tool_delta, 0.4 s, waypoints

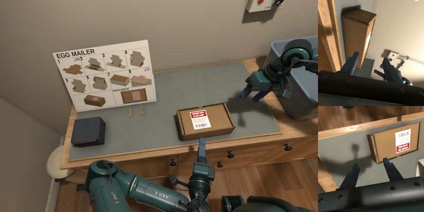R 293 531 346, -26 97 -4, -96 -26 -13, 60. L 108 596 191, 21 16 97, -2 -99 16, 60. Base. Camera 718, -7 85 53, 100 8 0

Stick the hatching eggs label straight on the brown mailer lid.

done
